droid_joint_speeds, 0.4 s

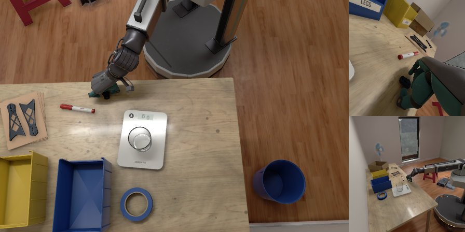R joints -32 85 118 -35 -62 61, 676 288 3, 5 -2 -100, 94 -33 6, 21, tips 16 20 105, 16 76 106, 6 36 87, -9 31 78, -19 32 71. Torso joints 528. Camera 701 768 1003, -18 -23 -96, -79 61 0

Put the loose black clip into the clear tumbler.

[0.00, -0.02, 0.001, -0.01, 0.01, 0.01, 0.77, 0.000, 0.000, 0.000, 0.000, 0.000, 0.000, 0.000, 0.000, 0.000, 0.000, 0.000, 0.000, 0.000, 0.000, 0.000, 0.000]
